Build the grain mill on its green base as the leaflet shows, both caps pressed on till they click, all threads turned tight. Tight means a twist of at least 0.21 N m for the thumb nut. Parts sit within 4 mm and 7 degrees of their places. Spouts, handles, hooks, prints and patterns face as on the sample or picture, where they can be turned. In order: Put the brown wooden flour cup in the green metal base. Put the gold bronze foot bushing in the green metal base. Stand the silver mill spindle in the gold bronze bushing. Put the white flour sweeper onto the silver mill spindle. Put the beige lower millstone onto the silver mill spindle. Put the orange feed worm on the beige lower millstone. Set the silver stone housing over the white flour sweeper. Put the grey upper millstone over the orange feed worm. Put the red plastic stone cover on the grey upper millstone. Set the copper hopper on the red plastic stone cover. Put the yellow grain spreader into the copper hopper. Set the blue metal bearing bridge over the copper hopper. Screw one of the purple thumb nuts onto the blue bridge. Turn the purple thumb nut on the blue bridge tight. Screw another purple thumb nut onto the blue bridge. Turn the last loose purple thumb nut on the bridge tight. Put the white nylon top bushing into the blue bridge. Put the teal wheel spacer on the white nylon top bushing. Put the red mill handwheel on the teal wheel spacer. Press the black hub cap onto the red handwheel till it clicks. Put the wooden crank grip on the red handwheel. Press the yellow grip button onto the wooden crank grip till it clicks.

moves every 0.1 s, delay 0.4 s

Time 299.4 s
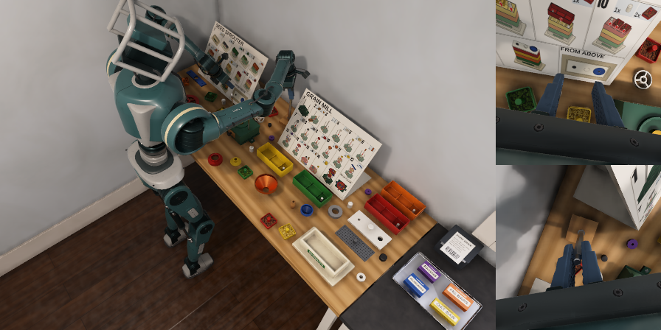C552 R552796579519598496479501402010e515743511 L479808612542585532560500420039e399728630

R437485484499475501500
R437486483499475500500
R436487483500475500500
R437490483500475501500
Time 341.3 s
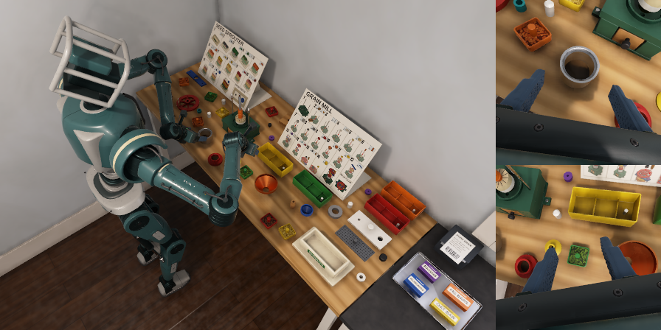C552 R504796498527582550588500452058e483745396 L443823543542571556580499440088e405744574

L509513511
L512520516
L513523518
L511520516e498505501
L508514512
L507510508
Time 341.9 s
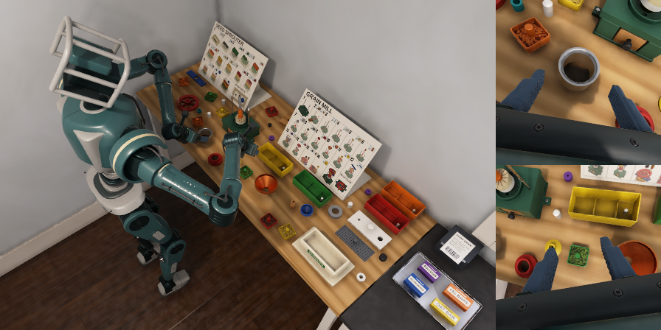C552 R504796498527582550588500452058e483745396 L445826545542571556580499440088e404745574

L505509507
L503506505
L501502502
hold
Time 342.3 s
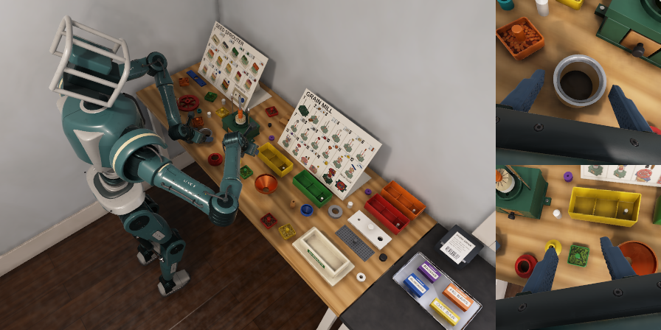C552 R504796498527582550588500452058e483744396 L450834551542571556580499440088e403748575

L500500499500500500460
L500500500500500500460
L500500500500500500460
L500500500500500500460
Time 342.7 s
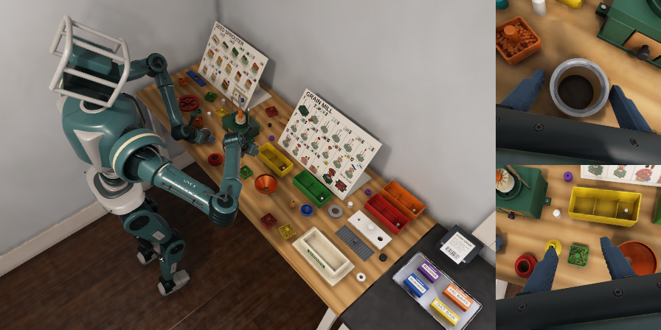C552 R504796498527583550588500452058e483744396 L451836553542571556580499440088e403749575

L500500500500500500460
L500500500500500500490
L500500500500500500490
L500500500500500500490
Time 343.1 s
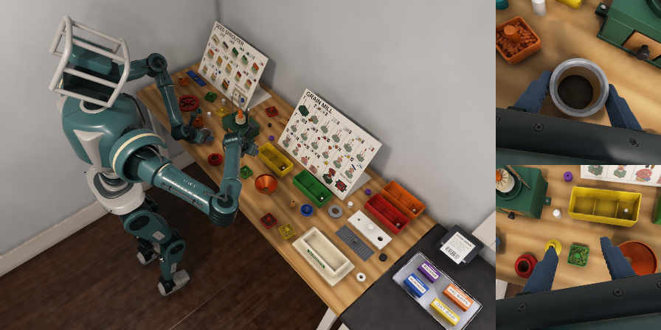C552 R504796498527582550588500452058e483744396 L451836553542571556580499440068e403749575

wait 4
L500489500
L502477500
L509464503500501500500
L517456505500503500500e498466507
Re500500500 L524449507500505500500e496460507
L527445508500505500500e494459506
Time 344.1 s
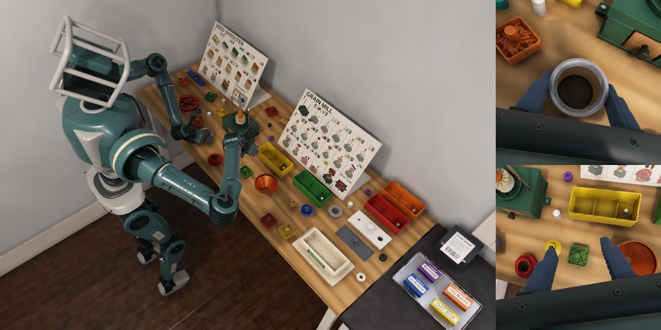C552 R504796498527583550588500452058e483745396 L451835553542571556580499440068e403748575

L528444508500505499500e492461505
L529443508500505499500e491463503
L529443509500505500500e491465501
L529443509500505500500
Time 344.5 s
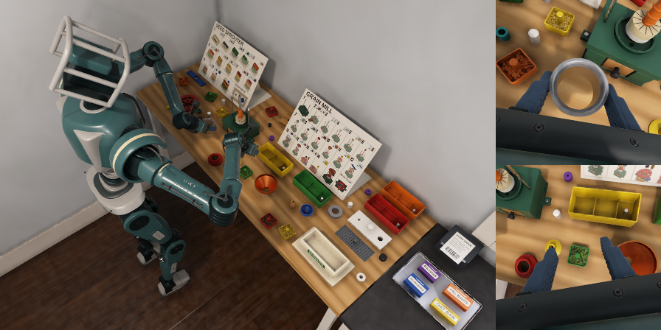C552 R504796498527582550588500452058e483745396 L457818555544571554578499437068e401735578

L529444509501505500500
L530447509501506499500
L537459511500507499500
L542474513500507500500e506495492
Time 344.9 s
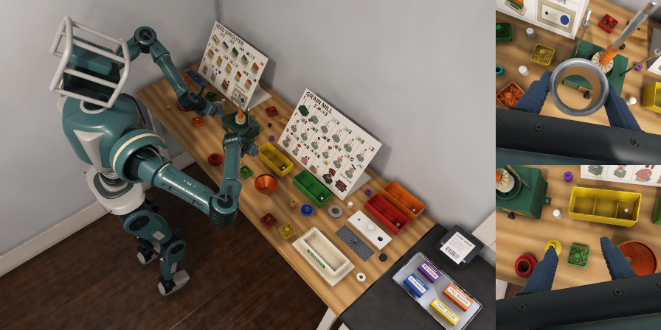C552 R504796498527583550588500452058e483745396 L469794558548571551573499432068e398720580

L537491511500506500500
L527502507501505500500
L513506503
hold
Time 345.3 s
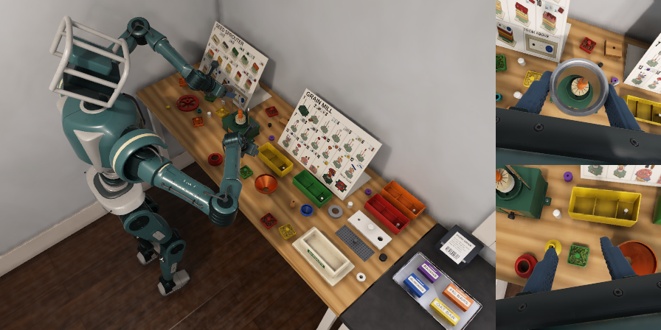C552 R504796498527582550588500452058e483745396 L482773562553571547567499426068e395711579

hold
hold
L500510500
L500521500
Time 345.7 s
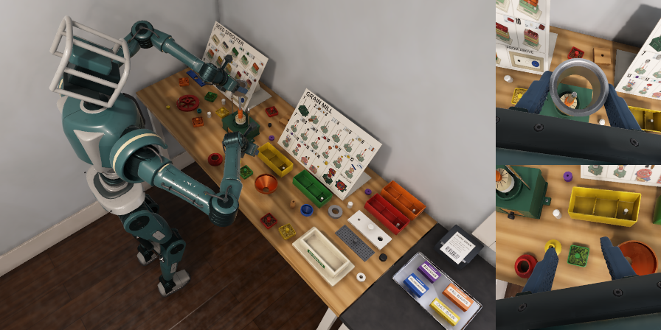C552 R504796498527583550588500452058e483745396 L494772566555571544562500421068e399713576

L500535500
L500542500
L500547499e508525498
L500547499e509526496
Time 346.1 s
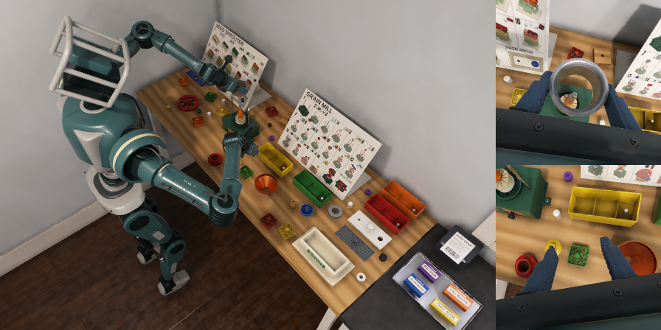C552 R504796498527582550588500452058e483745396 L494773566555571544562500421068e400714576

L500545499e507525496
L499540500e506524496
L499530500e505518496
L500520500
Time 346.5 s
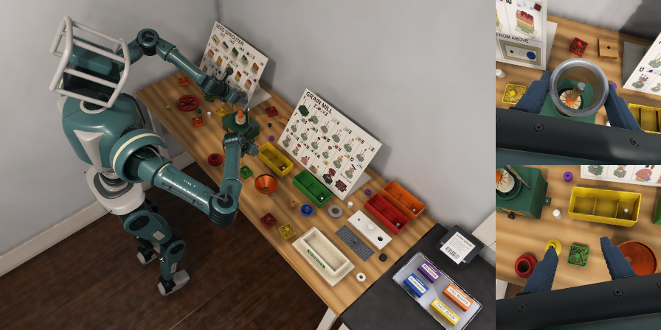C552 R504796498527583550588500452058e483745396 L494790566555571544562500422068e402723576

L500513499
L499511500
L500507500
hold
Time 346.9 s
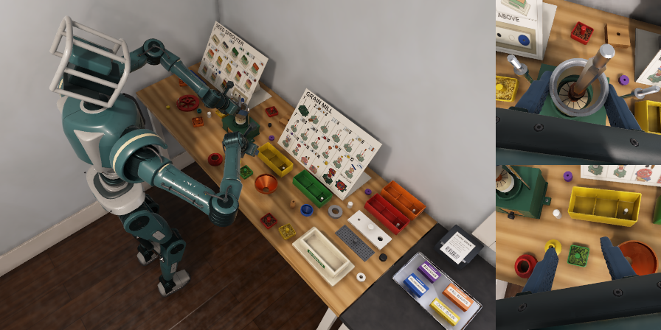C552 R504796498527583550588500452058e483745396 L494807566555571544562500422068e405733574

hold
hold
L499500500
L499501500
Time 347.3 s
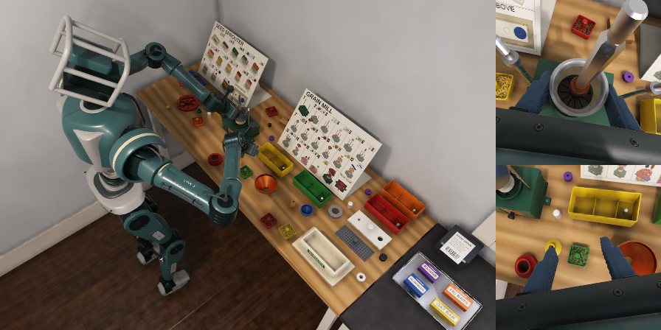C552 R504796498527583550588500452058e483744396 L494812565555571544562500422068e406736573

L499502500
L500504500
L500505500
L500505499
L500505499
L500505500
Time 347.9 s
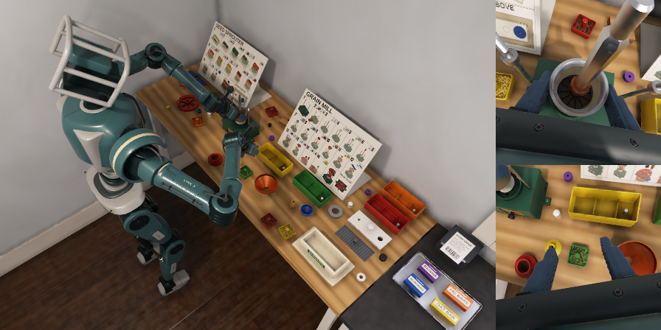C552 R504796498527582550588500452058e483744396 L494812565555571544562500422068e406736573

L500505500
L500505500
L500505500
L500505500
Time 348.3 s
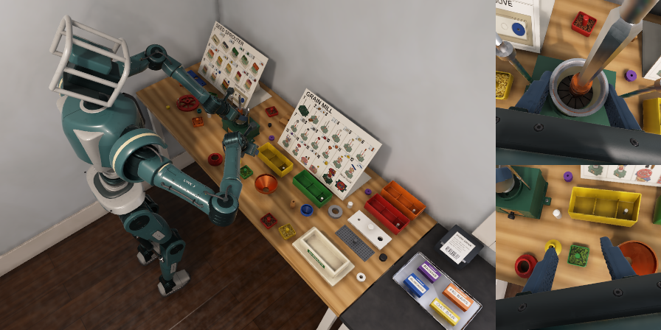C552 R504796498527582550588500452058e483744396 L494814565555571544562500422068e406738573

L500505499
L500505499
L500504500
L500505500
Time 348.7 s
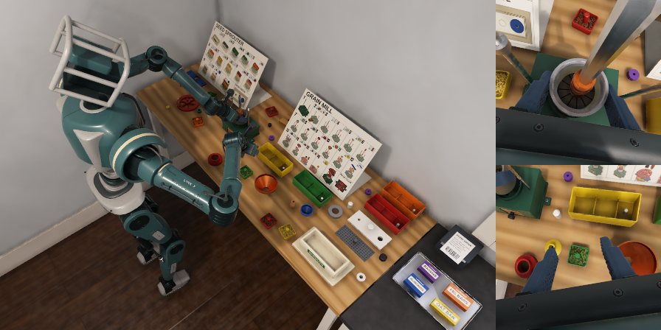C552 R504796498527582550588500452058e483744396 L494817566555571544562500422068e406740572

L499505500
L499505500
L500504500
L500502500
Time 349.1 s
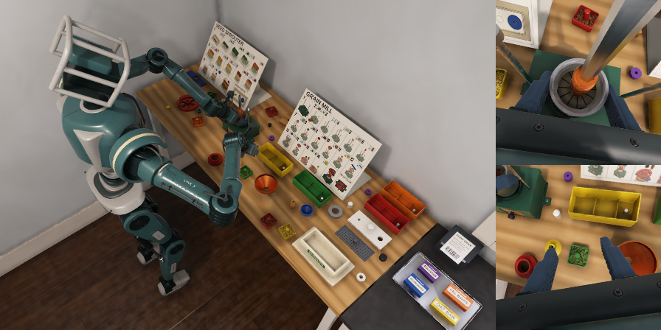C552 R504796498527583550588500452058e483744396 L494819565555571544562500422068e407741572

hold
hold
L500500500500500500510
hold
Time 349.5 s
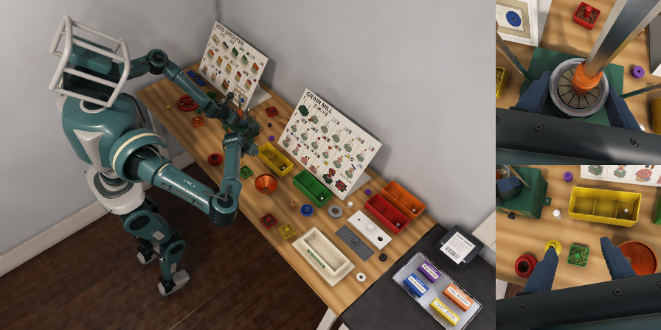C552 R504796498527583550588500452058e483744396 L494821565555571544562500422068e407742572

hold
hold
hold
hold
R507504491501498500520 L494492495
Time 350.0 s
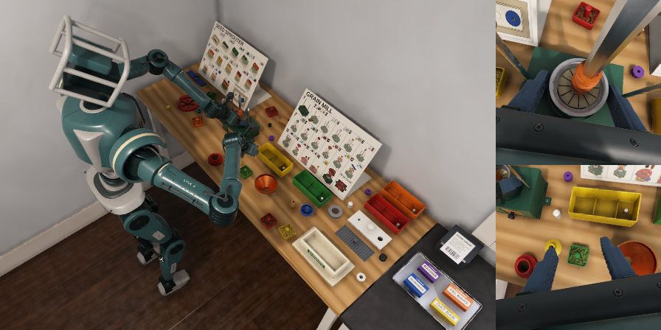C552 R504796498527582550588500452058e483744396 L494821565555571543562500422078e407742572

R515509481502496500500 L487483491e495483508
R524516468503494499500 L478473492e491474514
R531520460503492499500 L472468498499500501500
R536523454504491499500 L466462509498500502500
R537522453505491498500 L463458519497499503500
R536523453504491498500 L462459524498499503500e462465527
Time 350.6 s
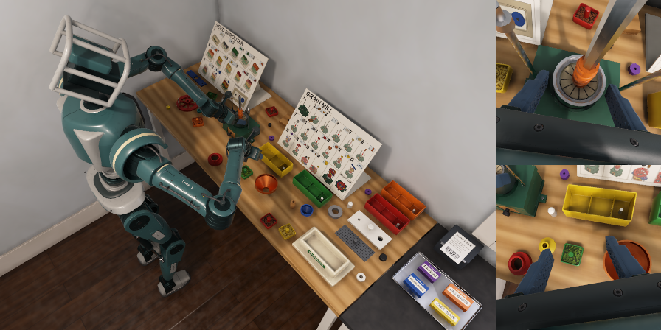C552 R508798493525582552590501455076e481743392 L490816563556571543562500421078e406739573

R535522455504491498500 L463460524498500503500e459465523
R535522455504491498500 L463459524498500503500e454466521
R535524454504491498500 L461458525497500504500
R535522454504491498500 L460457525497500504500
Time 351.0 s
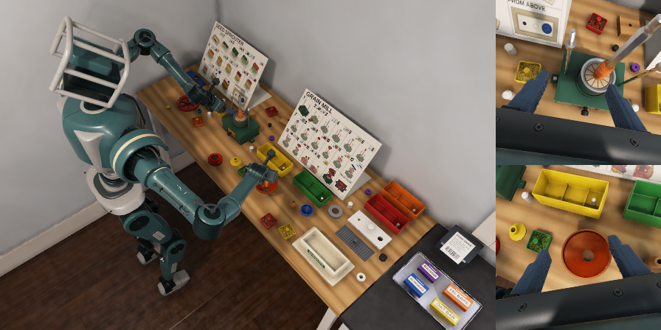C552 R522807474520578560594502467078e473740383 L476800568554573542562499422078e396726583

R534521456504491498500 L460457525498500503500
R528517464503492499500 L460457525498500503500e443481508
R521513474502495499500 L460457526498500503500e443485504
R511507485501497499500 L461458525497500503500
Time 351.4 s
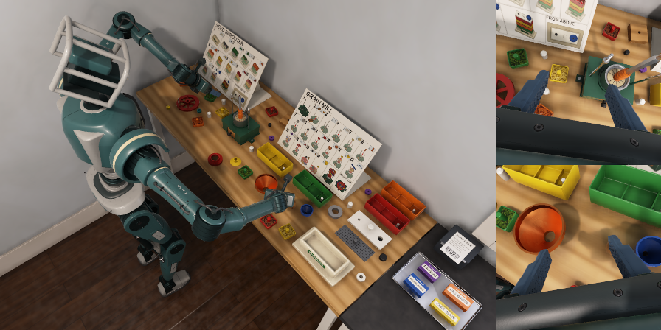C552 R537817455513574566598501479078e473741382 L460783578551577539562499421078e377713592

R504503494 L463460524497499503500
L470468519498499503500
L479477514499500502500
R501500500 L489488508
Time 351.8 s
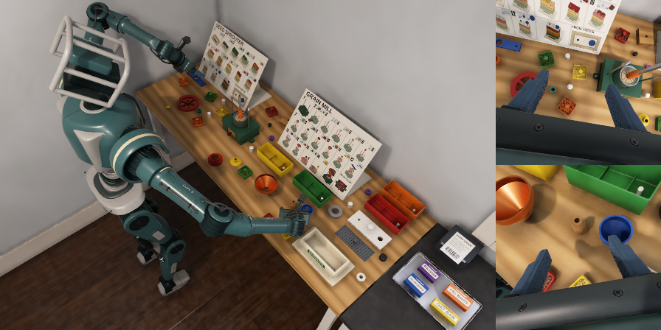C552 R547823441507570571599501489078e478751390 L442763589547580537562499421078e347705597

L496495503500500501500
hold
hold
hold
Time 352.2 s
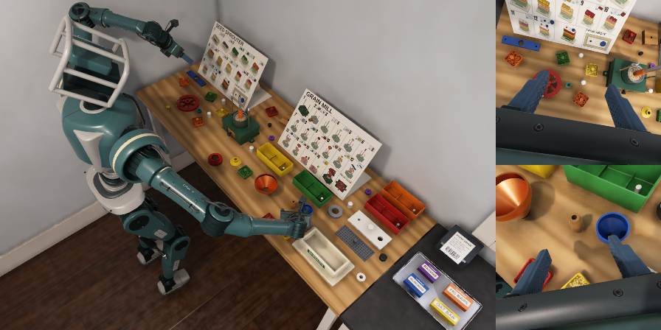C552 R548824441507570571599500489078e478751391 L433753595545582535562499422078e337705596

B503497500
B510491500
B518483500
B525476500
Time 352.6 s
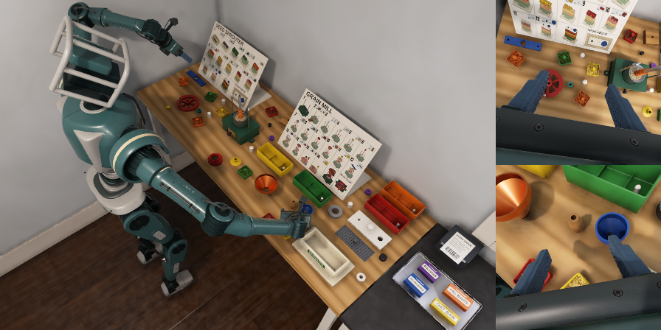C552 R548823441507570571599500489078e478751391 L432753595545582535562500422078e335705596

B531471500
B535468500
B536466499
B536466499
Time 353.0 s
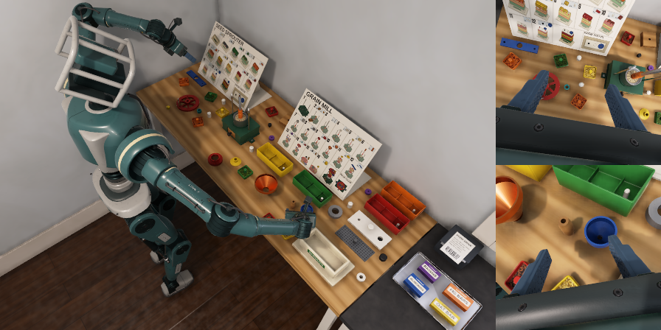C552 R554823440508570571599500489078e483751390 L439753595545582535562500422078e340705596

B533468500
B529472500
B523478500
B516485500
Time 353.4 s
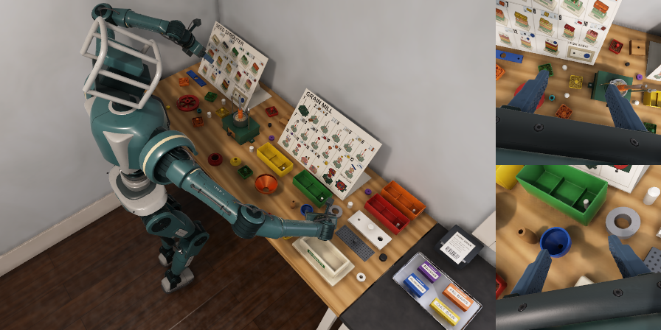C552 R574823439508570571599500489078e502751389 L459753593545582535562500422078e359705595

B508493500
hold
hold
hold
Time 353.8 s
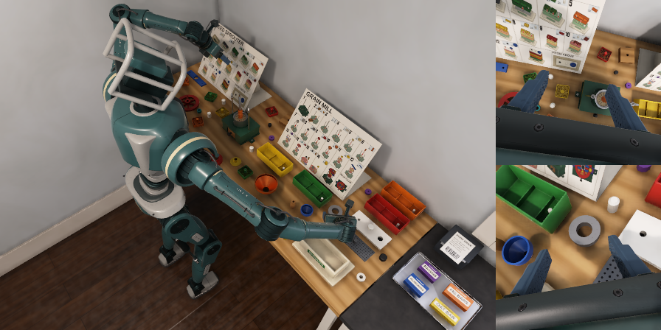C552 R590824437507570571599501489078e519751387 L475753592544582535562500422078e377705593

hold
hold
hold
hold
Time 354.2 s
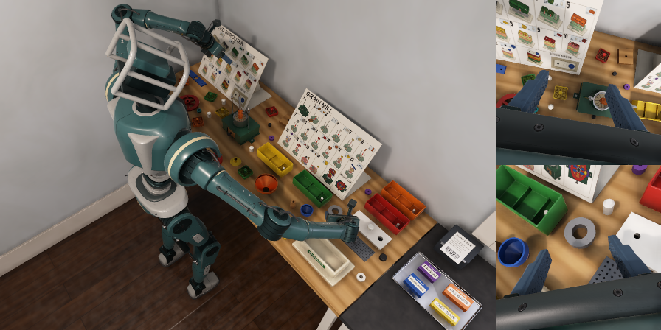C552 R591823437508570571599500489078e521751387 L476753592545582535562500422078e379705593

R501506507
R502514514
R503521521
R503522523
R502519520
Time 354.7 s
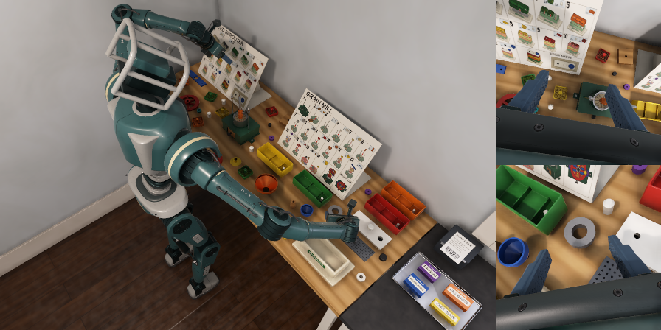C552 R591823437508570571599500489078e521751387 L476753592545582535562500422078e379705593

R502515514
R501511511
R501509510
R501505505
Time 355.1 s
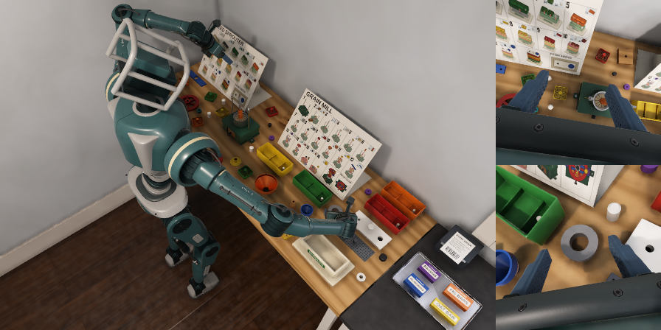C552 R593832447507570571599501489078e524757395 L476753592545582535562500422078e379705593

R500502502
hold
R500500500500500500460
R500500500500500500460
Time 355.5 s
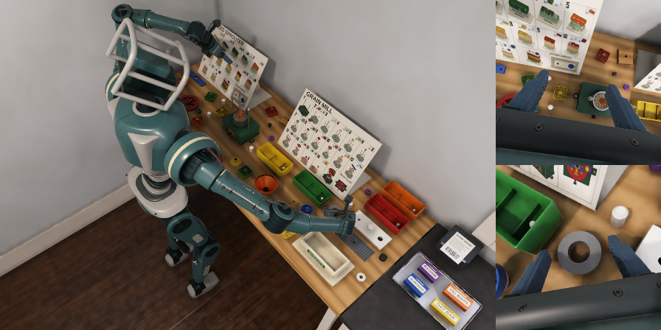C552 R593836450507570571599500489078e525760398 L476753592545582535562500422078e379705593

R500500500500500500460
R500500500500500500460
R500500500500500500460
R500500500500500500490
R500500500500500500490
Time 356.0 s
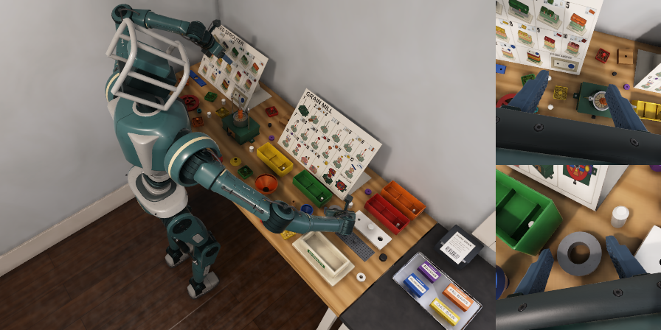C552 R593836450508570571599500489068e525760398 L476753592545582535562500422078e379705593

R500500500500500500490
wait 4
R500489500
R499476501
R495462506500501500500
R489454513501502500500
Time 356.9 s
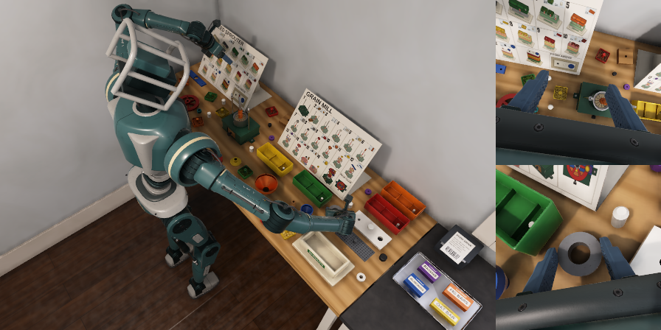C552 R593836450508570571599500489057e525760398 L476753592545582535562500422078e379705593

R484446518501503500500
R482443521500503500500
R481441522500503500500
R481441522501503500500
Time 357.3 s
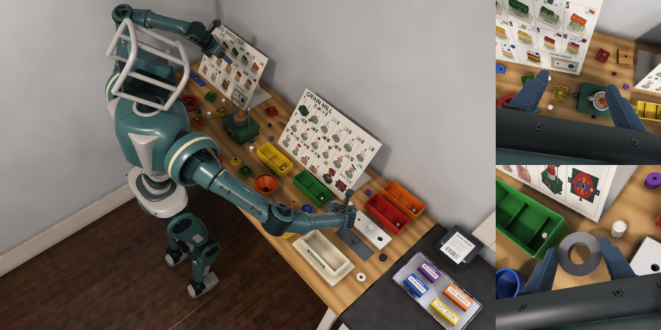C552 R591823453509570571599500488057e523751390 L476753592545582535562500422078e379705593

R481441522501503500500
R481442523500503501500
R478445526500503501500
R475449530500504501500
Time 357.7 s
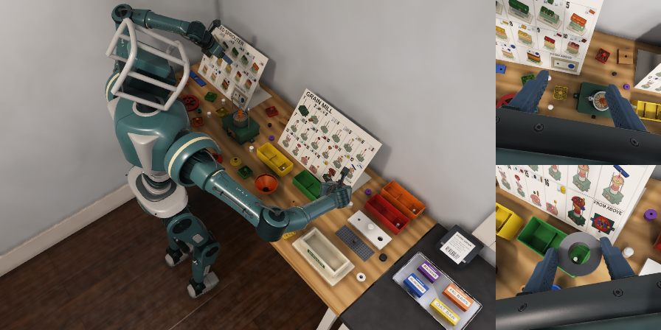C552 R584802460512571570599500483057e519742382 L476753592545582535562500422078e379705593

R469458536501505500500
R465468542501505500500
R461480546500506501500
R460489548500506501500e519502521
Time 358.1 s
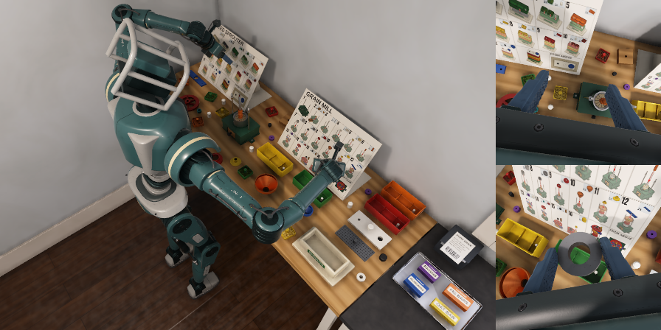C552 R574776472515571569598500478057e516736378 L476753592545582535562500422078e379705593

R459496549501506500500
R458499548501506500500
R458501548500507501500
R458500549500507501500
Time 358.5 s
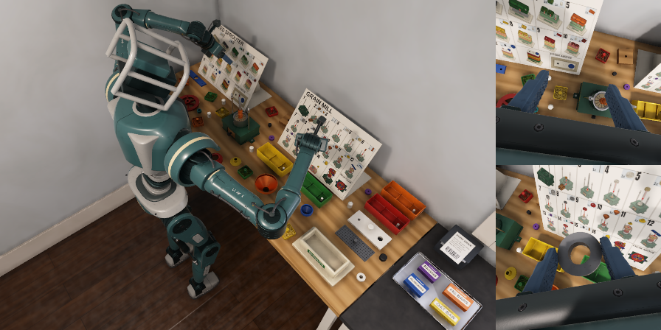C552 R561767487520571567596500471057e519737381 L476753592545582535562500422078e379705593

R458499549501506500500e524506558
R458499548501506500500e520504564
R458500548500506500500e515503571
R458501549500506501500e508503576
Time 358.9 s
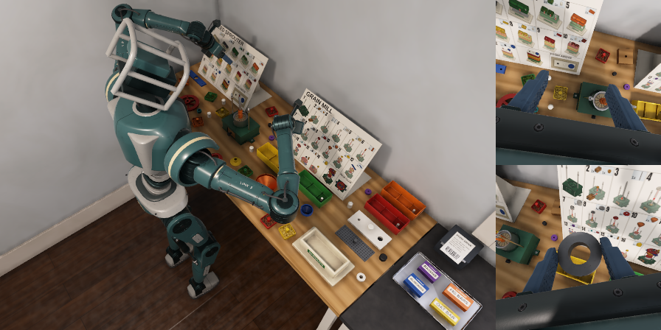C552 R544767508526571565593500462057e528739395 L476753592545582535562500422078e379705593

R458502549500506501500e501502576
R458504548500506500500e493502576
R458506548501506500500e485503574
R458508548501506500500e478503571
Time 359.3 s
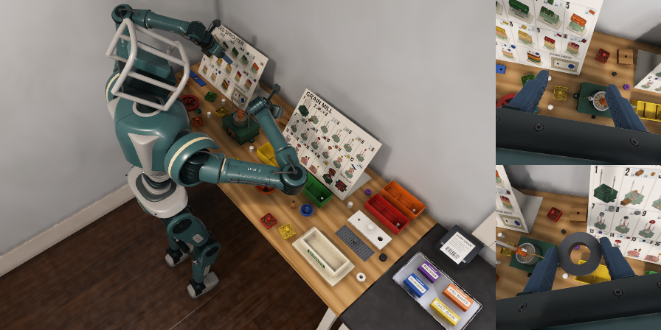C552 R524767530533571562589500454057e538742430 L476753592545582535562500422078e379705593

R459510546500505500500e473503565
R461509543500505500500e470501558
R470508533e474502542
R480505522501502500500
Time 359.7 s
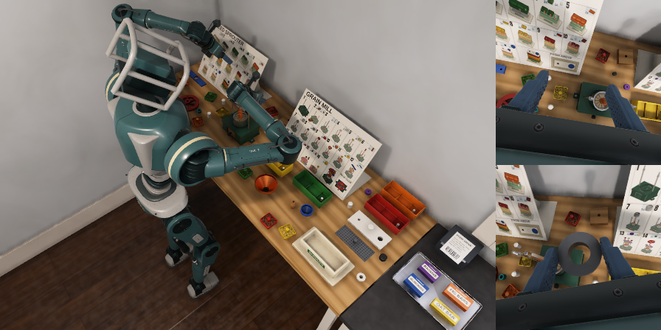C552 R509769548537571560584500447057e535742453 L476753592545582535562500422078e379705593

R490503510
hold
R500500500
hold
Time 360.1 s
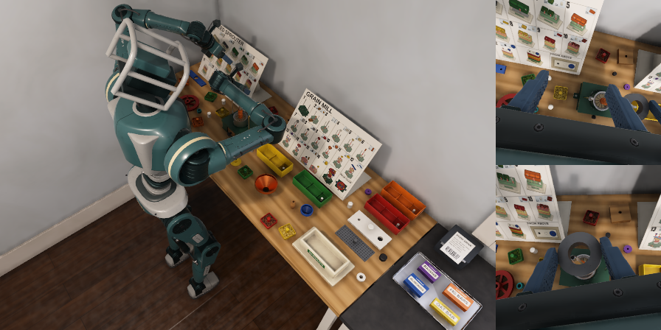C552 R495772564541571557581500441057e524743477 L476753592545582535562500422078e379705593

R500501500
R500509500
R500520501499501500500
R501532501
R500540500
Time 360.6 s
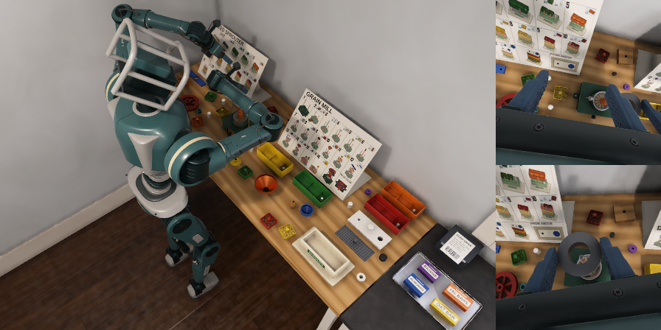C552 R494773566542571557581501441057e521744480 L476753592545582535562500422078e379705593

R500545499
R500546499
R500543500
R500538500
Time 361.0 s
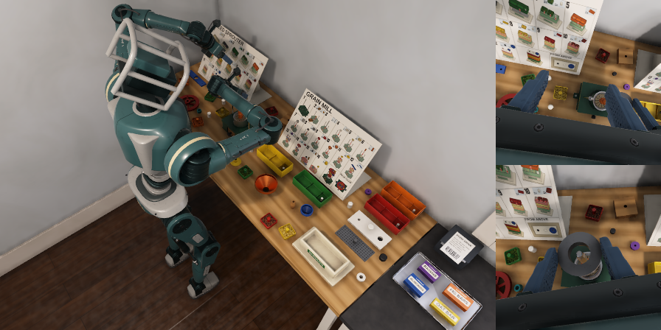C552 R494783566542571556580500440057e521747480 L476753592545582535562500422078e379705593

R499528500
R499519499
R500513500
R500511500
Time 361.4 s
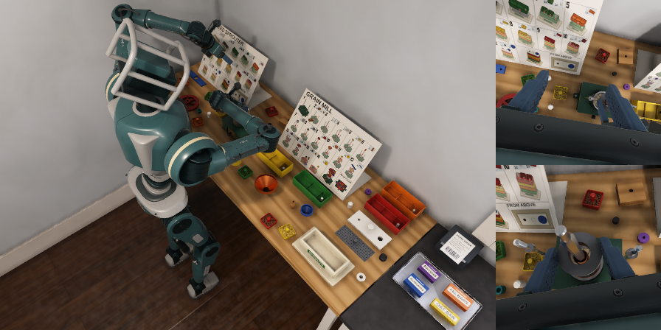C552 R494801566542571556580500440057e519757478 L476753592545582535562500422078e379705593

R500506500
hold
hold
hold
